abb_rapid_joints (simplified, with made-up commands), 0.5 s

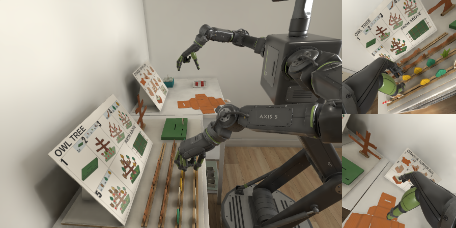R joints 99 71 -83 116 -105 75 -137, 476 -295 275, 0 0 -100, 100 8 0, 96, tips 15 -12 123, 24 105 124, 6 106 125, -10 40 66, -21 39 60. L joints 45 94 -65 128 43 -45 61, 400 380 111, 7 -1 -100, -99 -8 -7, 21, tips 15 -29 124, 24 -64 125, 6 -65 125, -10 -40 66, -21 -39 60. Torso joints 443. Base. Camera 339 877 554, 20 -87 -44, -98 -19 -7
T_ROB_R: MoveAbsJ [99.5,70.7,-83.5,116.2,-105.2,74.6,-137.2], v10, fine, tool0;
T_ROB_R: g_MoveTo 96.0;
T_ROB_R: Set_thumb [15.0,-12.3,123.0];
T_ROB_R: Set_index [23.9,105.4,124.4];
T_ROB_R: Set_middle [6.1,106.3,125.3];
T_ROB_R: Set_ring [-9.6,39.9,66.5];
T_ROB_R: Set_little [-21.0,38.5,59.9];
T_ROB_L: MoveAbsJ [45.2,93.7,-65.0,127.8,43.4,-45.5,60.8], v10, fine, tool0;
T_ROB_L: g_MoveTo 20.6;
T_ROB_L: Set_thumb [14.8,-28.9,124.1];
T_ROB_L: Set_index [24.1,-64.2,125.4];
T_ROB_L: Set_middle [6.0,-64.8,125.1];
T_ROB_L: Set_ring [-10.0,-40.3,65.8];
T_ROB_L: Set_little [-21.0,-39.0,59.6];
Set_torso [442.9];
Set_base [0.0,0.0,0.0];

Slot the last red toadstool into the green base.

T_ROB_R: MoveAbsJ [99.3,70.7,-83.6,116.2,-105.3,74.5,-137.1], v10, fine, tool0;
T_ROB_R: Set_thumb [14.9,-12.0,123.1];
T_ROB_R: Set_index [23.5,105.5,124.3];
T_ROB_R: Set_middle [5.4,106.3,125.3];
T_ROB_R: Set_ring [-9.7,39.9,66.7];
T_ROB_R: Set_little [-21.1,38.6,60.2];
T_ROB_L: MoveAbsJ [44.3,104.6,-70.6,114.1,66.6,-25.4,32.8], v300, fine, tool0;
T_ROB_L: g_MoveTo 20.5;
T_ROB_L: Set_thumb [14.8,-28.8,124.0];
T_ROB_L: Set_index [24.1,-64.1,125.4];
T_ROB_L: Set_middle [5.9,-64.7,125.0];
T_ROB_L: Set_ring [-10.1,-40.4,65.8];
T_ROB_L: Set_little [-20.6,-39.1,59.6];
Set_torso [444.1];
Set_base [-0.1,0.1,0.0];
